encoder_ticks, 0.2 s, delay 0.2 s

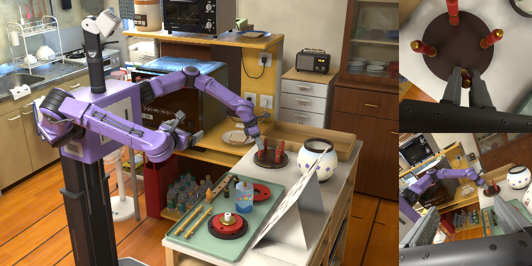R joints 138 28 24 78 75 -98 116, 545 -101 437, -18 97 -15, 96 13 -24, 94. L joints 117 80 44 91 59 64 32, 529 554 97, 32 21 -92, 54 -84 0, 18. Torso joints 817. Base. Camera 1275 -1157 1000, -49 77 -41, 85 53 -2
3616,2369,2321,2939,2897,927,3369,94,3380,2953,2551,3080,2723,2781,2413,18,817,0,0,2048

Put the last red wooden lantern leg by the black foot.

3615,2369,2322,2937,2897,927,3369,94,3360,2942,2547,3067,2739,2756,2428,0,817,0,0,2048
